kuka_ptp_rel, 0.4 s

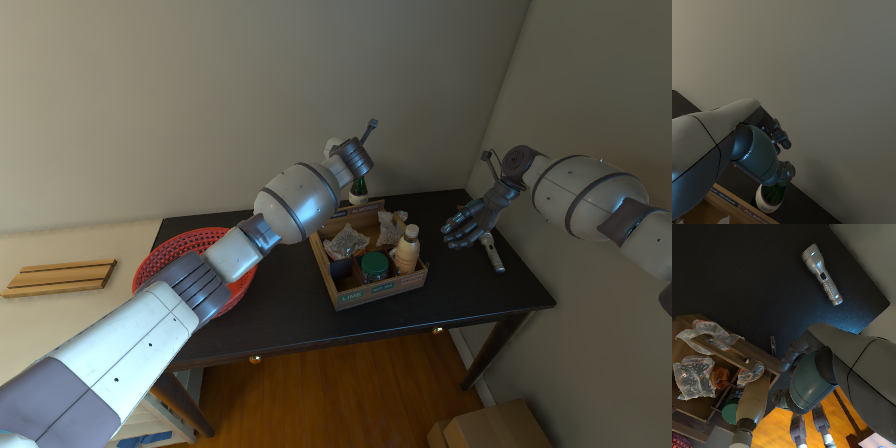R joints 82 33 -78 50 102 -86 78, 801 -219 936, -39 80 -46, 19 -42 -89, 36, tips 21 30 153, 30 86 155, 6 86 155. L joints 65 15 -47 72 -4 -65 124, 994 74 1048, 70 -39 -60, -48 -88 1, 27, tips 21 -34 155, 31 -81 157, 5 -82 157. Torso joints 547. Base. Head 8 42. Camera 140 11 1533, 74 10 -67, 14 -99 0

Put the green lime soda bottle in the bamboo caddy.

R: PTP_REL {A1 -0.02, A2 -0.07, A3 0.00, A4 -0.18, A5 0.01, A6 -0.02, A7 -0.11}
R: GRIP(35.3)
L: PTP_REL {A1 -4.09, A2 3.66, A3 -0.55, A4 6.01, A5 -0.73, A6 -0.85, A7 1.89}
L: GRIP(92.2)
L: SET_thumb({thumb_x 0.0, thumb_y 10.1, thumb_z -1.8})
L: SET_index({index_x -1.3, index_y -17.4, index_z -3.1})
L: SET_middle({middle_x -0.2, middle_y -11.2, middle_z -1.6})
